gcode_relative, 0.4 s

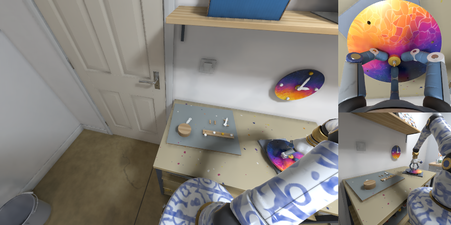R 436 -360 46, 1 0 -100, 60 80 1, 33, tips 0 -25 133, 21 12 132, -22 13 133. Base. Camera 16 171 686, 65 17 -74, 25 -97 0

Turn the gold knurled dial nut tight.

G91 G1 X-0.8 Y0.5 Z-1.0 A0.0 B0.1 C44.4 S33.0
